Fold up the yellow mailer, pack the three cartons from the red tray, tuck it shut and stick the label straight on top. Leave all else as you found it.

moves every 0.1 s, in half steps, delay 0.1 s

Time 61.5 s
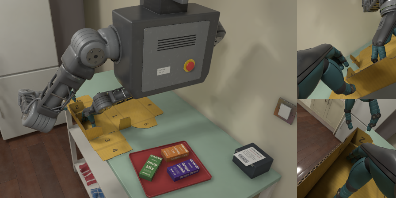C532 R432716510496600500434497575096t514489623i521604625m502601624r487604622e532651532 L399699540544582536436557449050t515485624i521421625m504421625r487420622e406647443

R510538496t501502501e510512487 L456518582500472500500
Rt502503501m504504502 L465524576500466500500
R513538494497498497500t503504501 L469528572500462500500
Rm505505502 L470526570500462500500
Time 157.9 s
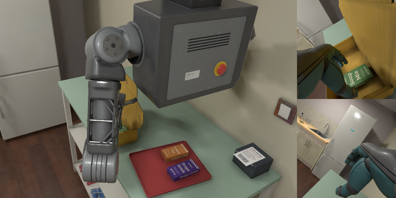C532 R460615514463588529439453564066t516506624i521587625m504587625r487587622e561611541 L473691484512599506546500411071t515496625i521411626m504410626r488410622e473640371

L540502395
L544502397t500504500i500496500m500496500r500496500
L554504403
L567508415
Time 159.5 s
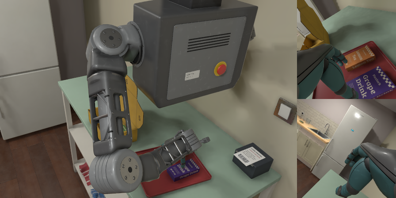C532 R460615514463588529439453564066t516506624i521587625m504587625r487587622e561611541 L542700442512599507546501411079t515500625i521407626m504406626r488406622e488624353

L532506491
L512502496
L500500500
hold
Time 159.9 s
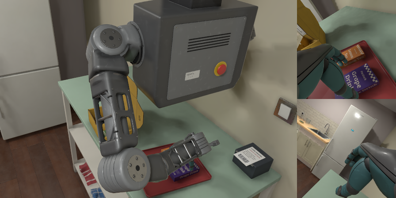C532 R460615514463588529439453564066t516506624i521587625m504587625r487587622e561611541 L547701441512599507546501411079t515500625i521407626m504406626r488406622e490624354

L500502500
L500518500
L503534499t500496500i500503500m500503500r500503500
L504542502t500497500i500501500m500501500
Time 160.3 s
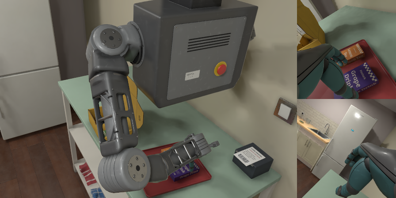C532 R460615514463588529439453564066t516506624i521587625m504587625r487587622e561611541 L547704441512599507546500411078t515500625i521407626m504407626r488407622e491625355

L504542502i500503500m500503500
L502540501t500498500i500501500m500501500
L501534498t499499500m500502500
L500520500t500497500
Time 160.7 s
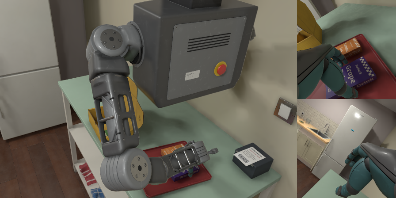C532 R460615514463588529439453564066t516506624i521587625m504587625r487587622e561611541 L547713441512599507546501411072t515497625i521409626m504409626r488409622e491628359

L500508500t500501500i500498500m500500499
Lt500497500i500501500m500501500
Lt500497500i500503500m500505500r500504500
hold
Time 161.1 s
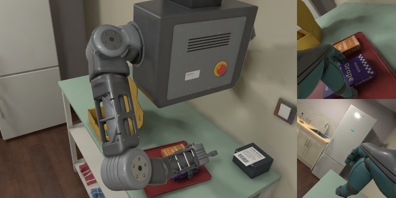C532 R460615514463588529439453564066t516506624i521587625m504587625r487587622e561611541 L547714441512599507546500411069t515494625i521410626m504411625r488410622e491628359

Lt500497500i500503500m500505500r500505500
Lt500497500i500503500m500505500r500505500
Li500503500m500505500r500505500
Lt500497500i500503500m500505500r500505500
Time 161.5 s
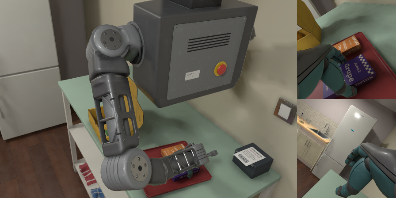C532 R460615514463588529439453564066t516506624i521587625m504587625r487587622e561611541 L547714441512599507546500411061t516492625i521414626m504417626r488417622e491628359

Lt500502500i500504500m501500500r500505500
Lm500499500r500505500
Li500504500r500499500
Li500504500r500498500
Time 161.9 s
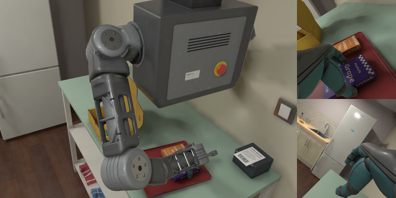C532 R460615514463588529439453564066t516506624i521587625m504587625r487587622e561611541 L547714441512599507546500411062t516494625i521418626m504417626r488420622e491628359

Lt499501500i500504500
Lt499500500i501500500m500501500r500500499
Lt500495500i500501500m500502500r500501500
hold
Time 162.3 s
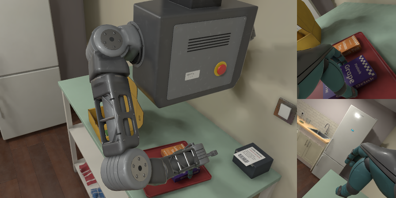C532 R460615514463588529439453564066t516506624i521587625m504587625r487587622e561611541 L547714441512599507546500411060t515494625i521419626m504418626r488419621e491628359

Li500502500
Li500504500m500502500
hold
Lt500496500i500504499
L500496500
L500476500
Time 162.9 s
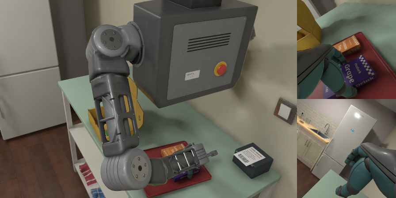C532 R460615514463588529439453564066t516506624i521587625m504587625r487587622e561611541 L547714441512599507546500411058t515493625i521420626m504419626r488419622e491628359

L498452499
L493438501
L481436505
L450450512
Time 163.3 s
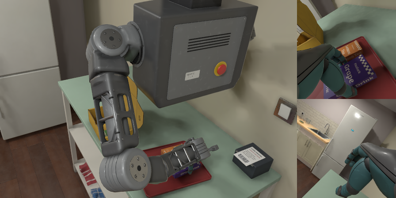C532 R460615514463588529439453564066t516506624i521587625m504587625r487587622e561611541 L546702441513599507546500411058t515493625i521420625m504419626r488419622e490624354

L416466520
L393478526
L387480528
L387480528
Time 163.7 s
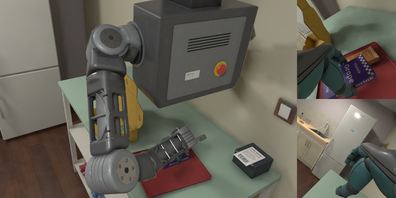C532 R460615514463588529439453564066t516506624i521587625m504587625r487587622e561611541 L529697445513599506546500411058t515493625i521420625m504419626r488419622e478622351

L387480530e423498499
L385482529e416498505
L385482529e416494509
L390484537e424498517
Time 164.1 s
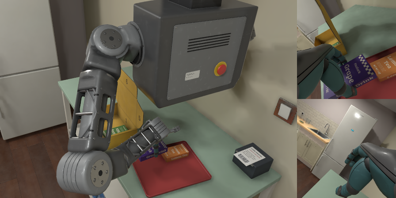C532 R460615514463588529439453564066t516506624i521587625m504587625r487587622e561611541 L505693451513599507546500411058t515493625i521420625m504419626r488419622e461621351

L397486551499498502500e431508526
L409490571
L422492587
L437498597
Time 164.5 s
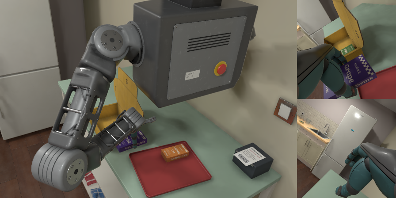C532 R460615514463588529439453564066t516506624i521587625m504587625r487587622e561611541 L483691465512599506546500411058t515493625i521420625m504419626r488419622e450626359

L445500605
L448500606e481556585
L450498607
L448500606
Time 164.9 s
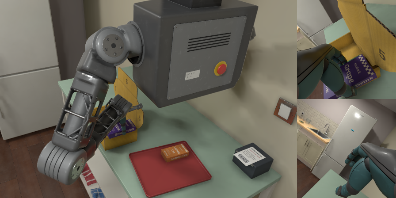C532 R460615514463588529439453564066t516506624i521587625m504587625r487587622e561611541 L472691487512599506546500411058t515493625i521420625m504419626r488419622e446637376

L450500607
L450500607
L452500602e485520591
L459500585
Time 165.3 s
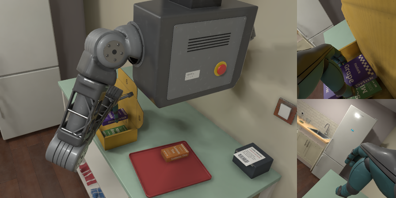C532 R460615514463588529439453564066t516506624i521587625m504587625r487587622e561611541 L462691509512599506546500411058t515493625i521420625m504419626r488419622e444644396

L468500563
L484500534
hold
hold
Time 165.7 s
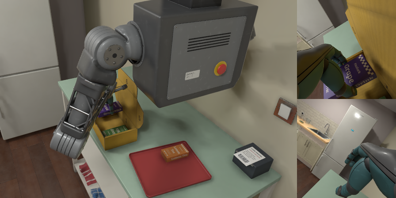C532 R460615514463588529439453564066t516506624i521587625m504587625r487587622e561611541 L458691518512599506546500411058t515493625i521420625m504419626r488419622e443645404

hold
L500522500
L500546500
L501566498501500498500
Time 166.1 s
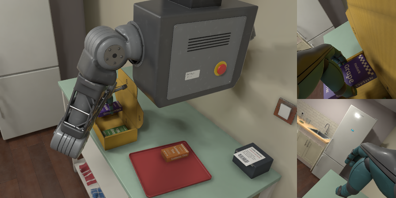C532 R460615514463588529439453564066t516506624i521587625m504587625r487587622e561611541 L458694518512599506546500411058t515493625i521420625m504419626r488419622e444645404

L500572500
L500568500
L502556501
L500542500
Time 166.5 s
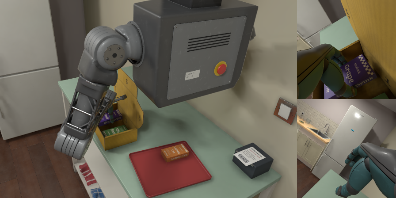C532 R460615514463588529439453564066t516506624i521587625m504587625r487587622e561611541 L458708518513599506546500411058t515493625i521420625m504419626r488419622e447646404

L500530500t499497500i500502500m500501499
L500516500t500499500i500501500m500501500
Lt500501500i500499500m500499500r500499500
Lt500503500i500497500m500496500r500496500
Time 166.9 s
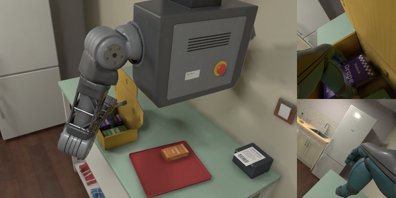C532 R460615514463588529439453564066t516506624i521587625m504587625r487587622e561611541 L458714518513599507546500411059t515494625i521420625m504419625r488419622e448647405

Lt500505500i500495500m500494500r500494500
Lt500506500i500490500m500491500r500491500
Lt500502500i500492500
Lt500499500i500495500
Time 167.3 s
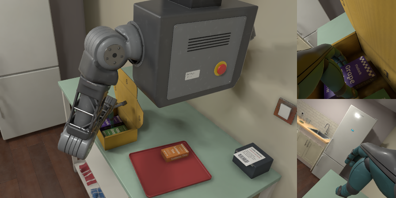C532 R460615514463588529439453564066t516506624i521587625m504587625r487587622e561611541 L458713518512599507546500411074t515499625i521411625m504411626r488410622e448647405

hold
hold
L500496500
L500476500
L500452500e483494493
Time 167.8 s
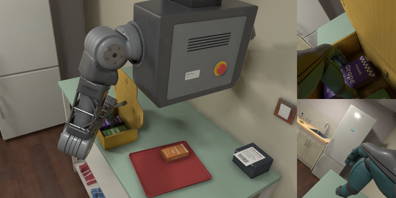C532 R460615514463588529439453564066t516506624i521587625m504587625r487587622e561611541 L458712518512599506546500411073t515497625i521410625m504409626r487409622e448647404

L500424500e477492493
L502408494e479492489
L514418467e485490468
L528444436e491486442
